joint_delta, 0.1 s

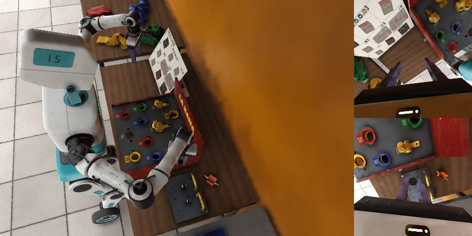R joints 108 52 -107 99 -80 85 -20, 475 -277 199, 0 0 -100, 90 -44 0, 25. L joints 107 69 -80 104 -77 114 8, 400 371 329, 0 0 -100, -50 -87 0, 80. Torso joints 358. Base. Camera 228 -768 1400, 21 52 -83, 95 -30 6

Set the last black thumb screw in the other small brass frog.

R497464511477509505288475 L501500500499501501500500 T499 B500500500
